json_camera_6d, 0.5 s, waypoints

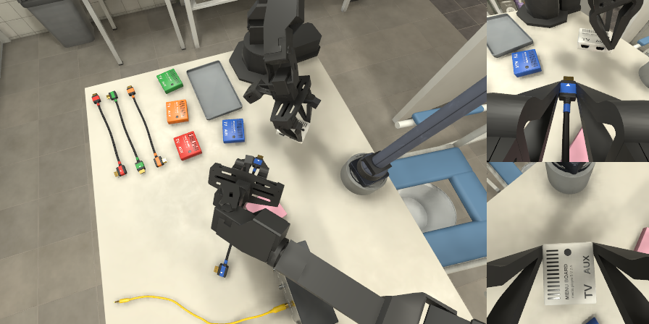R 146 -82 618, 38 61 70, -43 78 -45, 59. L 31 5 575, 30 -42 86, 94 29 -18, 19. Camera 623, -1 -39 -92
{"right": {"position": [0.146, -0.082, 0.618], "rotation": [0.817, 0.129, -0.563, -0.431, 0.784, -0.446], "gripper": 0.059}, "left": {"position": [0.031, 0.005, 0.575], "rotation": [0.176, -0.860, -0.479, 0.938, 0.294, -0.184], "gripper": 0.019}}

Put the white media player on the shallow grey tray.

{"right": {"position": [0.146, -0.082, 0.618], "rotation": [0.817, 0.128, -0.562, -0.430, 0.784, -0.447], "gripper": 0.054}, "left": {"position": [0.032, 0.002, 0.583], "rotation": [0.255, -0.857, -0.447, 0.928, 0.346, -0.135], "gripper": 0.018}}
